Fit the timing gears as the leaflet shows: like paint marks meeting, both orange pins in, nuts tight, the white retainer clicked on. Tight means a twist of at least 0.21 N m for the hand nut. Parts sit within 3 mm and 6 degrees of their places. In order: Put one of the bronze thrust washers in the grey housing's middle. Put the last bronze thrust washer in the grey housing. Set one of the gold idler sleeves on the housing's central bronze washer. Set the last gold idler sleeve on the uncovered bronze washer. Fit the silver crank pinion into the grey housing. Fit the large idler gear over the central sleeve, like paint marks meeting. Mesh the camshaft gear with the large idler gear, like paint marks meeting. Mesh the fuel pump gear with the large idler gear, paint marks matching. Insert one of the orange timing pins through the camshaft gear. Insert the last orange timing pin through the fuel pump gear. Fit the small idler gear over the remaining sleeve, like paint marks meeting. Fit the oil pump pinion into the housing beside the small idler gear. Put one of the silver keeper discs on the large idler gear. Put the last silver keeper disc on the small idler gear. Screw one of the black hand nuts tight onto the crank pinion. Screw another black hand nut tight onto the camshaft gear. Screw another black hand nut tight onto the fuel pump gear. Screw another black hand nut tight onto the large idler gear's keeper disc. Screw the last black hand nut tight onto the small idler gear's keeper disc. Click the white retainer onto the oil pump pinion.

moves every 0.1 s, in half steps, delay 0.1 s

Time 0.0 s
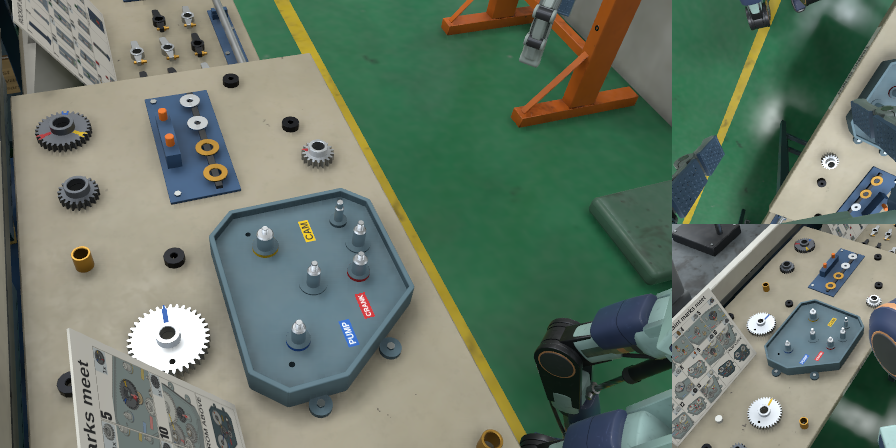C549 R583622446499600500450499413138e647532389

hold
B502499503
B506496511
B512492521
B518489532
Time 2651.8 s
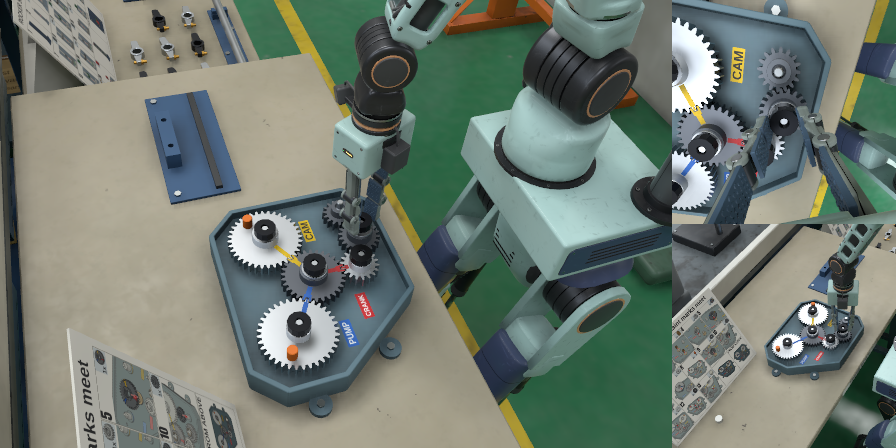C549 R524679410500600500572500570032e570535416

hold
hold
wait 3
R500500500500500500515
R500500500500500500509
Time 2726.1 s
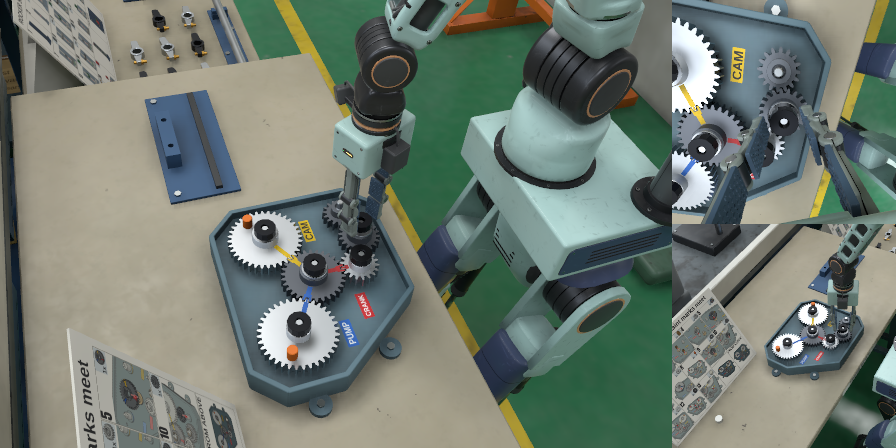C549 R524679410500600500572500570041e570535416

hold
hold
hold
hold
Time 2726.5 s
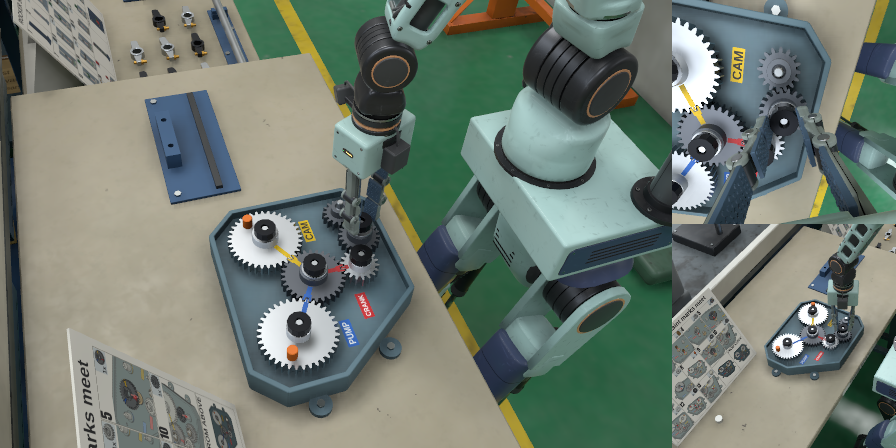C549 R524679410500600500572500570032e570535416

hold
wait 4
R500500500500500500514
R500500500500500500509
hold
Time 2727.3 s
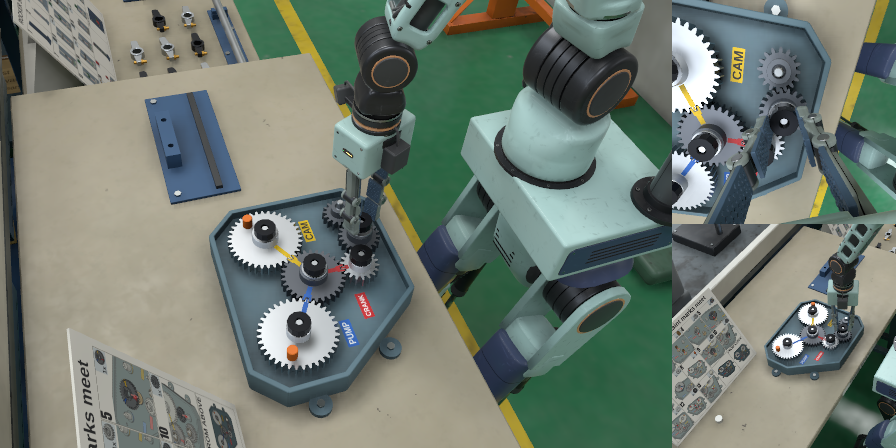C549 R524679410500600500572500570033e570535416

hold
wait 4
R500500500500500500478
hold
hold
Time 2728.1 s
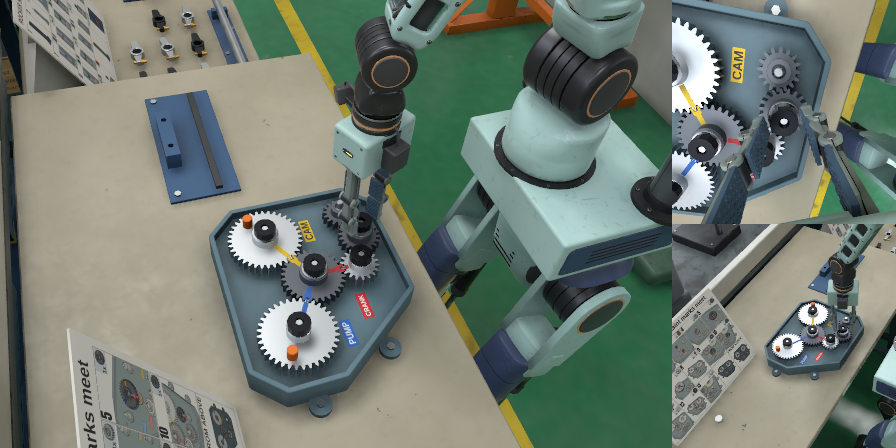C549 R524679410500600500572500570037e570535416

hold
hold
hold
hold
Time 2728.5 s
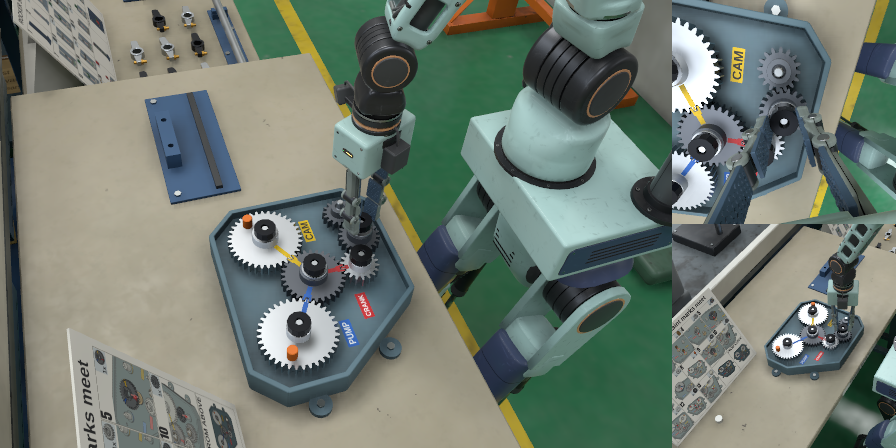C549 R524679410500600500572500570031e570535416

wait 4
R500500500500500500514
R500500500500500500509
hold
hold
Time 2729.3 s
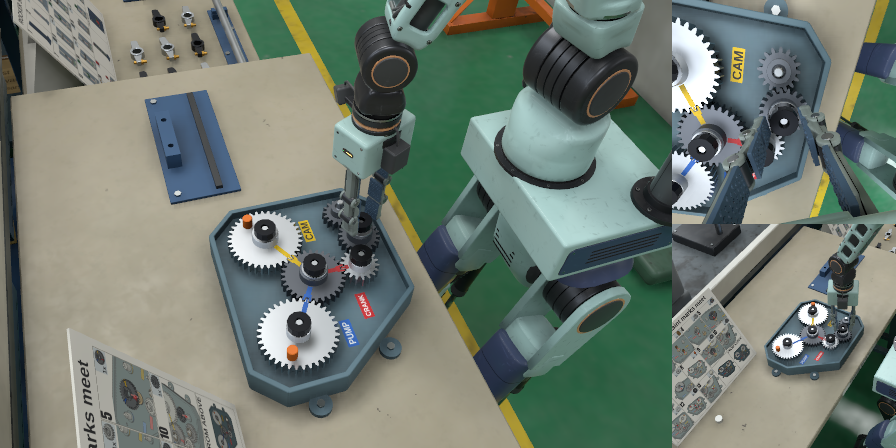C549 R524679410500600500572500570042e570535416

hold
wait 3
R500500500500500500478
hold
hold
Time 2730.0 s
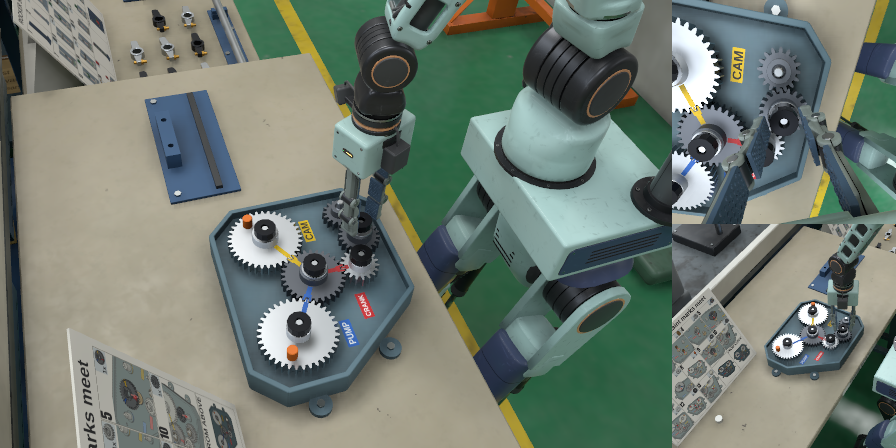C549 R524679410500600500572500570034e570535416

hold
hold
hold
hold
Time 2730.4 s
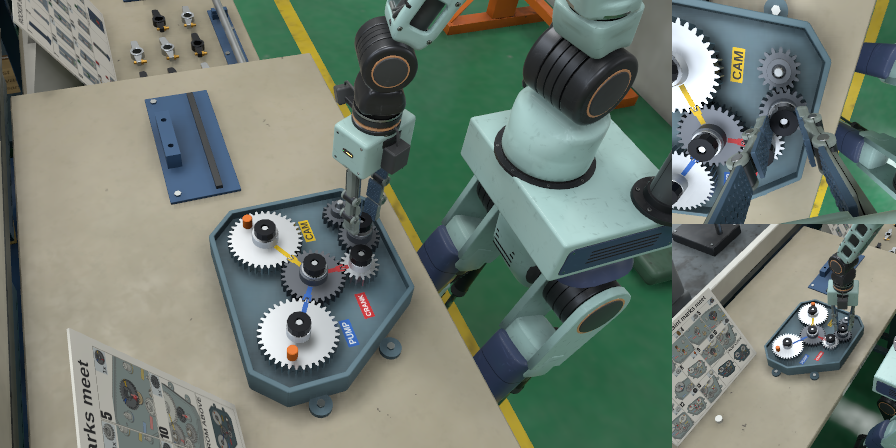C549 R524679410500600500572500570031e570535416

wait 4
R500500500500500500515
R500500500500500500509
hold
hold
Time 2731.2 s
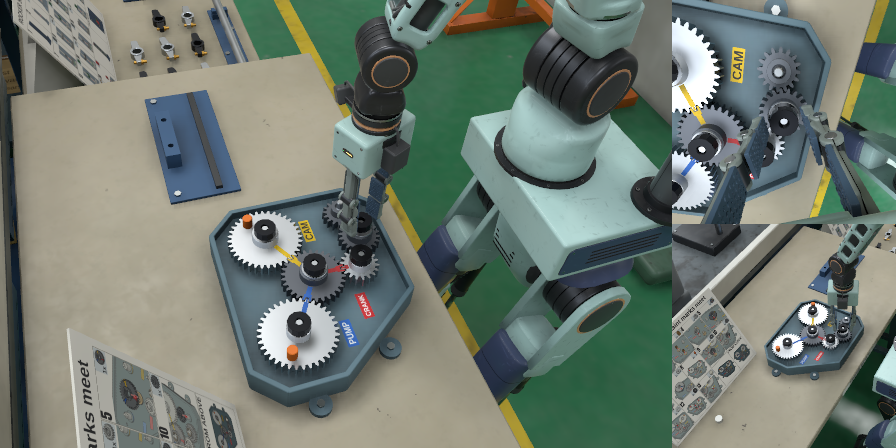C549 R524679410500600500572500570040e570535416

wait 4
R500500500500500500478
hold
hold
hold
